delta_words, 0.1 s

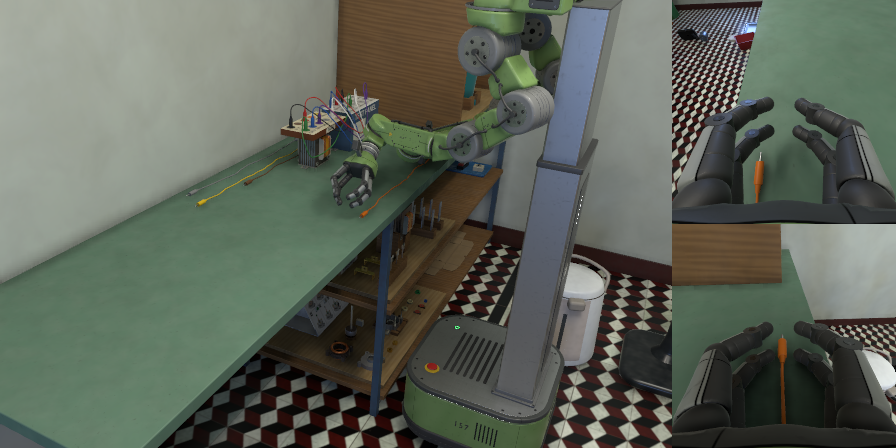R 369 714 2069, 45 29 84, 88 0 -47, 22, tips 18 -19 147, 18 19 147, -18 19 147, -18 -19 146. L 45 676 1531, -39 53 -76, -88 5 48, 22, tips 18 19 146, 18 -19 147, -18 -19 146, -18 19 146. Base. Camera 742, 1 44 90, 100 -3 0

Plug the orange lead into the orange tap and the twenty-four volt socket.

R down 3 tipaway 0 open 1t500500500i500500500m500500500r500500500 L right 0 open 1t500500500i500500500m500500500r500500500 B500500500
